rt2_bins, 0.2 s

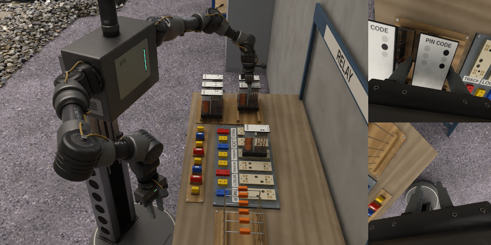R 406 -337 267, 15 -3 -99, -20 -98 0, 30. L 372 732 148, 9 4 -99, 38 -93 0, 71. Base. Camera 896 -1017 1255, -38 71 -60, 89 46 -3

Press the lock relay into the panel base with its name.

0 128 128 128 128 128 128 186 128 128 128 128 128 128 91 128 128 128
